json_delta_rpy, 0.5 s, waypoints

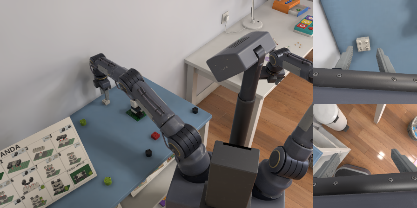R 509 -81 219, 37 13 -92, 33 -95 -1, 110. L 375 725 63, 0 -1 -100, -64 -77 1, 49. Base. Camera -766 27 1193, 69 24 -68, 30 -95 -3

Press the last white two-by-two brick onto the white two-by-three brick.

{"right": {"position": {"x": 0.1, "y": -0.5, "z": -0.1}, "rotation": {"roll": 0.3, "pitch": 0.0, "yaw": 0.2}}, "left": {"position": {"x": 1.3, "y": 5.8, "z": -7.5}, "rotation": {"roll": 0.4, "pitch": -0.1, "yaw": 0.1}}, "base": {"forward": -0.1, "left": 0.3, "turn_left": -0.1}}
